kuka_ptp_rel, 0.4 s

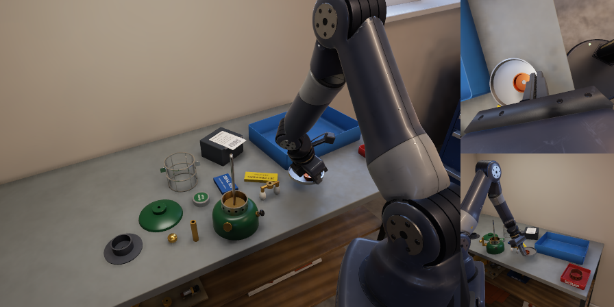R joints 46 47 103 -48 40 -50, 255 -354 69, -33 -35 -88, -71 71 -1, 2. Torso joints 543. Base. Camera 232 449 710, 28 -77 -57, -95 -31 -6

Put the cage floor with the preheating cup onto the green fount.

PTP_REL {A1 -2.90, A2 -9.60, A3 0.01, A4 8.50, A5 8.24, A6 -8.40}
GRIP(0.3)
